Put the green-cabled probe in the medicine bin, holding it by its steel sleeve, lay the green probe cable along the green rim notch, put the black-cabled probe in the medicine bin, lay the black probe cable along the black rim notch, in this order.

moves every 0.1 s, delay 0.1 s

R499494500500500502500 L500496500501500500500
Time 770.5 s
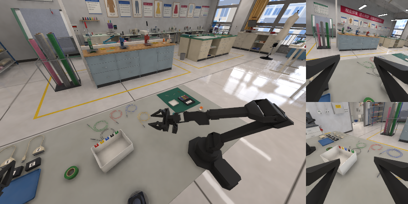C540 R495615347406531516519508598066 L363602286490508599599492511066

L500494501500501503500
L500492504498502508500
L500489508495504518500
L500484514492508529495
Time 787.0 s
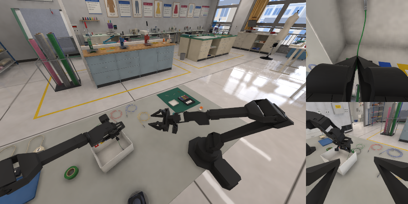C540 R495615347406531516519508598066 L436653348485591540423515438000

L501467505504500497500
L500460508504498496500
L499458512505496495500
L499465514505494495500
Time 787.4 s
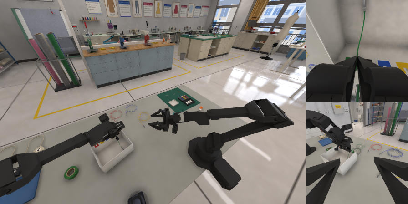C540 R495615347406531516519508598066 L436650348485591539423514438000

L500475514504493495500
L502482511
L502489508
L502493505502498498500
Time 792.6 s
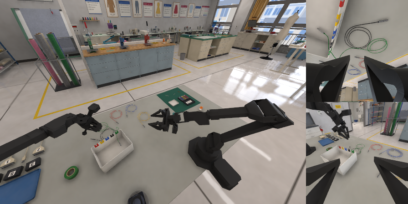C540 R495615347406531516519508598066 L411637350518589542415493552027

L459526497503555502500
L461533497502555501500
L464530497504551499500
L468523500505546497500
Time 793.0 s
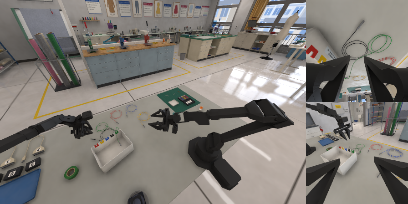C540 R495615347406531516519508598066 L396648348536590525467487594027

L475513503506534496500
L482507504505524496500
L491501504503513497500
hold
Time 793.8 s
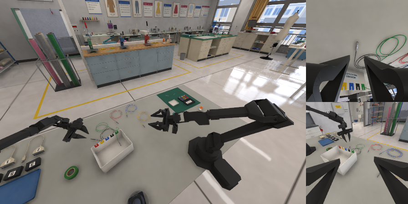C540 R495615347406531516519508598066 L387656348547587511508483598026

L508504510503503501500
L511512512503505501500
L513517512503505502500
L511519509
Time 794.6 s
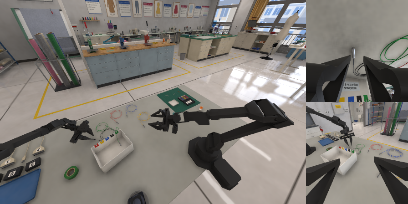C540 R495615347406531516519508598066 L391666350546588509515482597024

hold
hold
L500500502501499500475
hold
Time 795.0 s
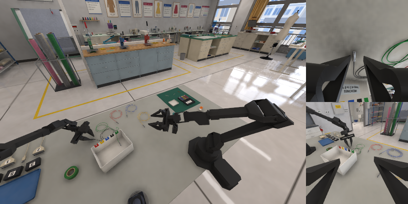C540 R495615347406531516519508598066 L391667350547588509514482597023

L501499502501500500500
hold
hold
hold
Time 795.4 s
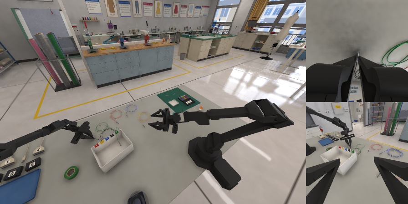C540 R495615347406531516519508598066 L391668350546588509514482597004

hold
hold
L499486503502500500500
L497473504503500500500
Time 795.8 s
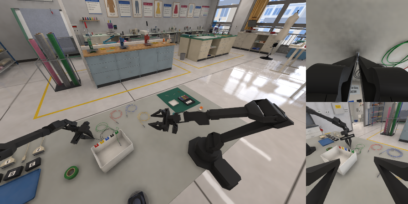C540 R495615347406531516519508598066 L391668350546588509514482597004

L497459503503497500500
L498445504503492501500
L503441504501480501500
L511446501498469500500
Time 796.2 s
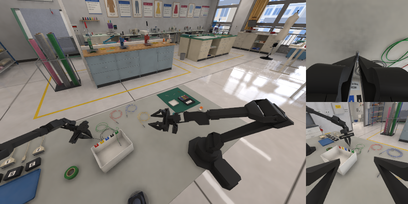C540 R495615347406531516519508598066 L391661349545589509508485599004

L521455498495458499500
L528464496494450498500
L531468496494446496500
L531470496495444494500
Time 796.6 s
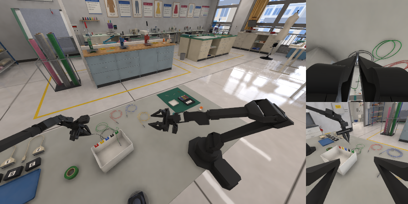C540 R495615347406531516519508598066 L396651348538590521458496591004

L529470497497444492500
L528469497498444490500
L528469497500444488500
L529470497500445486500
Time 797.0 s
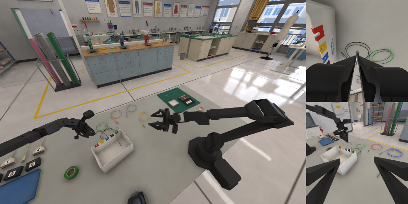C540 R495615347406531516519508598066 L406646346526590535410510542004

L530474498498447484500
L531479499496450482500
L530481501494453480500
L529482503494457479500
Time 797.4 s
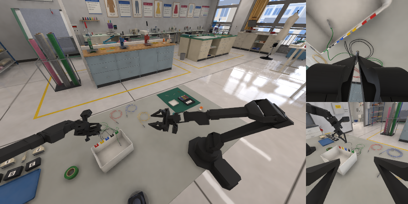C540 R495615347406531516519508598066 L416642344517589542407528478004

L524486503494466483500
L518489503495476487500
L511490503498487493500
hold
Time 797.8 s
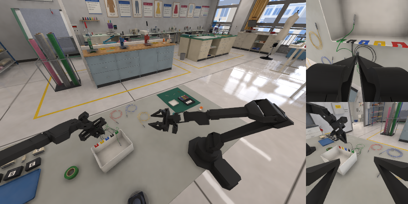C540 R495615347406531516519508598066 L423640344518590541429540442004

hold
L503491504
L504491503
L508493499500500499500
L514496493498500500500
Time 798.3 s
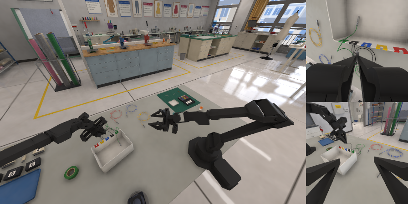C540 R495615347406531516519508598066 L423640344517590540431540440004

L524500482494501500500
L534504472491501501500
L541508466489501502500
L543512464488501502500
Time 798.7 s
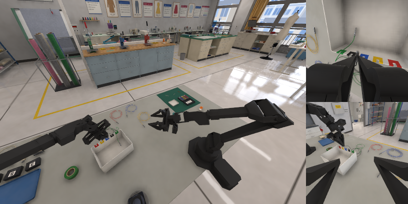C540 R495615347406531516519508598066 L432644336516594531431533435004

L538520467488502502500
L530527472489501501500
L521534480490500501500
L515536487493500500500
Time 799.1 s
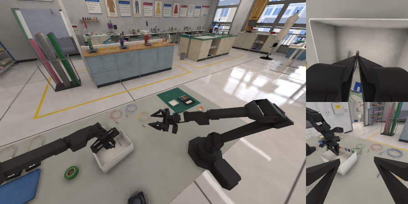C540 R495615347406531516519508598066 L442653325513598517429521433004

L510533493495500500500
L508527496
L505518498
L503511498
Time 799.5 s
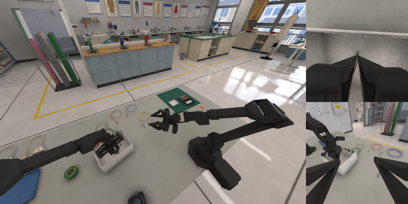C540 R495615347406531516519508598066 L444664323513598512429517432004

L502505499
hold
hold
hold
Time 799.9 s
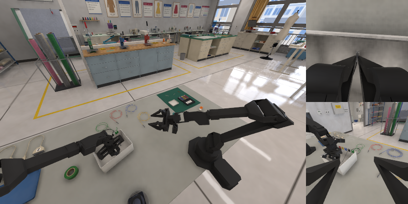C540 R495615347406531516519508598066 L444666323513598512429517432004

L502497501501500499512
hold
hold
hold
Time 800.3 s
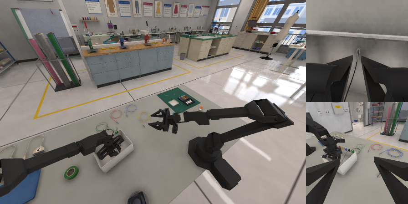C540 R495615347406531516519508598066 L444666323513598512429517432016

hold
L502487503501500498500
L502472506503500498500
L498455511505500498500
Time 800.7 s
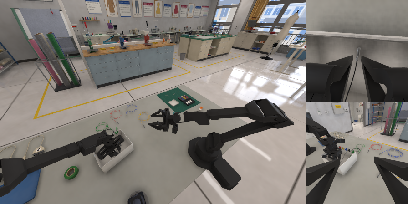C540 R495615347406531516519508598066 L444666322512599511429516432016

L494438518508499499504
L485430525513498503500
L475433529517497508505
L468439533521497512500
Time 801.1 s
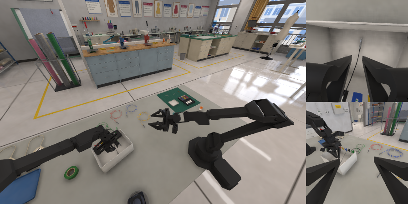C540 R495615347406531516519508598066 L440652327507598519429518432025

L465443535522497514500
L469450532520498512500
L475458526517498509500
L485467518512499505500
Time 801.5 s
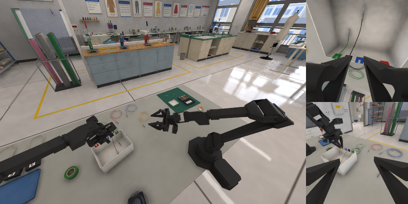C540 R495615347406531516519508598066 L429641336491593536428518434025

L493473511509499502500
hold
hold
hold
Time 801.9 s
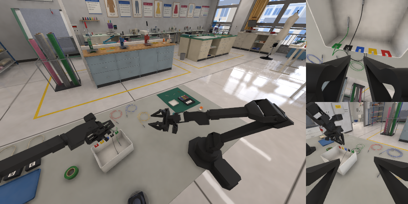C540 R495615347406531516519508598066 L427640338487591539427518434025

hold
hold
hold
hold
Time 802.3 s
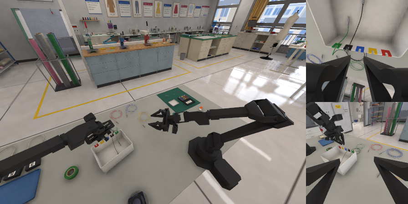C540 R495615347406531516519508598066 L427640338487591539427518434025

L506490506503503499500
L511501508502506501496
L517512512501509503500
L521522515500511504496
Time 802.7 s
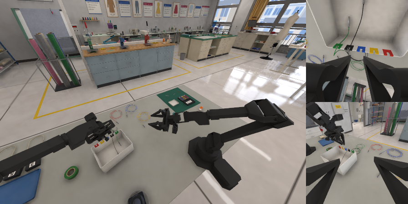C540 R495615347406531516519508598066 L429642339487591539424516437021

L518522515501509503500
L512519514
L506515512502502500500
L502511510
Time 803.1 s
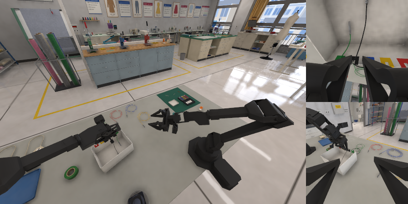C540 R495615347406531516519508598066 L432651342486591539419512443020

L501504508
hold
hold
L500495504501500499480
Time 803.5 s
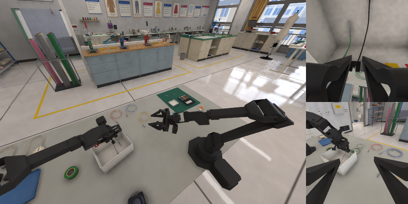C540 R495615347406531516519508598066 L432654343487591539419513443020

hold
hold
L501493503
L501491503502500499500
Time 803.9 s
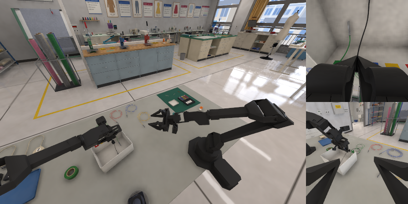C540 R495615347406531516519508598066 L432654343486591539419512443000

L501479503503500498500
L499466504504500497500
L497455505504498496500
L496448509506496494500
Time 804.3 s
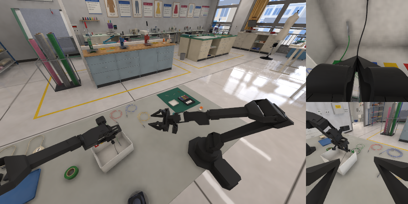C540 R495615347406531516519508598066 L432652343486591538419512443000

L495456510506491493500
L495470510505487492500
L498481509504489494500
L501487508
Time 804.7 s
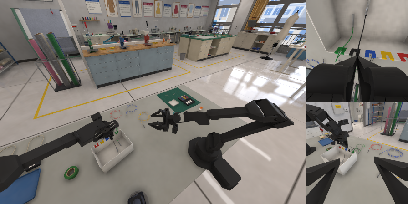C540 R495615347406531516519508598066 L430646345487591539427517434000

L502490506
hold
hold
L503495507502499499500
L502497509
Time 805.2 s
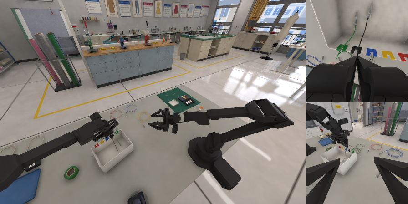C540 R495615347406531516519508598066 L430645345487591539428518433000

L500498514
L497498517
L495500518
L495502517502500498500
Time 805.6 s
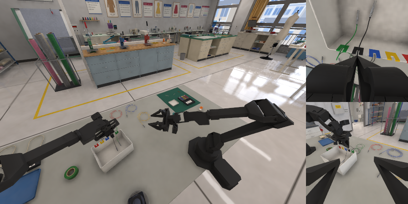C540 R495615347406531516519508598066 L429647348486591539428518433000

L496503513
L498502510
L500499507502500499500
hold
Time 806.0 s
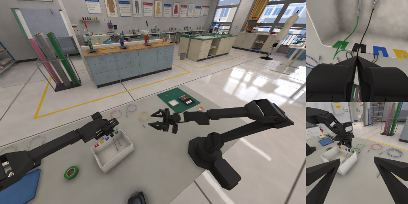C540 R495615347406531516519508598066 L427650351487591539429519432000

hold
hold
L501493504502500499514
hold
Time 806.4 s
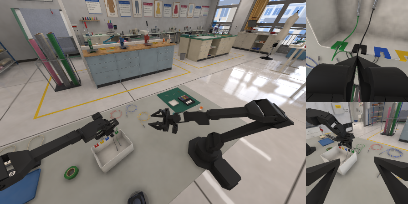C540 R495615347406531516519508598066 L427651351487591539429518432000

hold
hold
L502490504
L504479502503501498500
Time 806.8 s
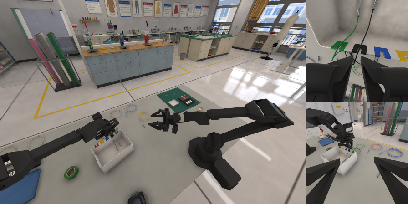C540 R495615347406531516519508598066 L427651351487591539429518432014

L506465500504501498507
L508448495
L510431490506501497519
L511420484506501496500
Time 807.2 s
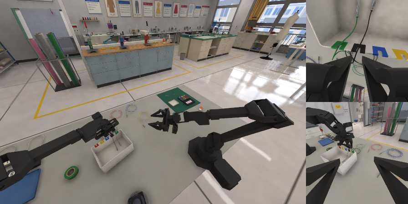C540 R495615347406531516519508598066 L428647350486591538428517432025

L511419480505501496510
L509427480
L507439483
L504455489
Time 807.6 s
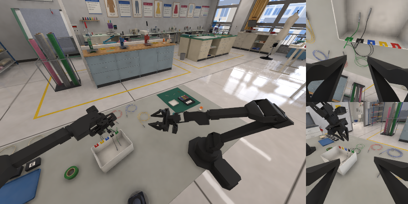C540 R495615347406531516519508598066 L431629343487591539428519433040

L502467495
hold
hold
hold
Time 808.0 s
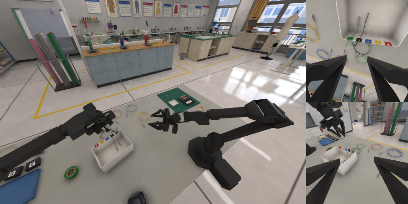C540 R495615347406531516519508598066 L431624341487591539428519433040

hold
hold
hold
hold
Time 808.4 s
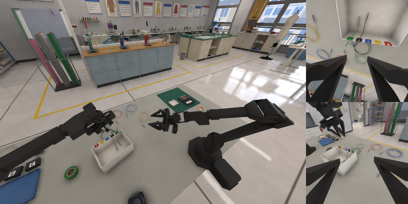C540 R495615347406531516519508598066 L431624341487591539428519433040

hold
hold
hold
hold
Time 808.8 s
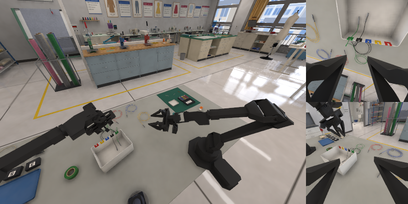C540 R495615347406531516519508598066 L431624341487591539428519433040

hold
hold
hold
hold
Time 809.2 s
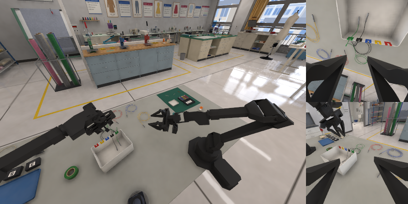C540 R495615347406531516519508598066 L431624341487591539428519433040

done
